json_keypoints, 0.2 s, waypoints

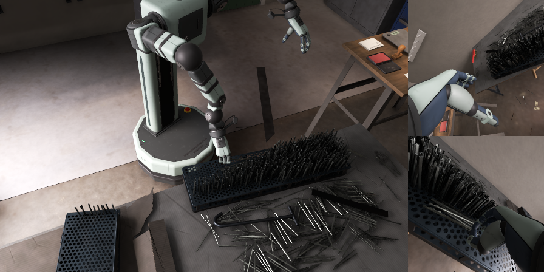R 553 -216 88, 16 9 -98, 80 -60 8, 0, tips 14 31 91, 16 44 92, 6 37 57, -8 35 51. L 504 222 409, 0 0 -100, -100 0 0, 81, tips 13 10 103, 18 -89 104, 3 -89 105, -11 -90 102. Base. Camera 987 -880 1161, -42 49 -76, 73 68 4
{"right": {"points": [533.1, -226.9, 205.6, 544.9, -210.3, 86.9, 560.8, -222.3, 88.4], "thumb": [14.3, 31.5, 90.5], "index": [15.7, 44.2, 92.3], "middle": [5.5, 37.0, 57.3], "ring": [-8.4, 34.9, 50.8]}, "left": {"points": [504.3, 221.8, 528.8, 453.7, 221.8, 408.9, 554.3, 221.8, 408.7], "thumb": [12.6, 10.3, 103.3], "index": [17.7, -89.0, 104.3], "middle": [3.4, -89.5, 105.3], "ring": [-10.6, -90.1, 102.1]}, "base": [0.0, 0.0, 0.000]}

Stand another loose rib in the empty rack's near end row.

{"right": {"points": [547.1, -213.2, 220.6, 555.0, -212.5, 100.5, 572.0, -222.6, 103.2], "thumb": [14.5, 34.4, 89.2], "index": [15.8, 41.3, 90.8], "middle": [5.5, 36.9, 57.5], "ring": [-8.4, 34.4, 51.1]}, "left": {"points": [504.3, 221.7, 528.8, 453.8, 221.7, 408.9, 554.4, 221.7, 408.7]}, "base": [-0.1, -0.2, 0.000]}
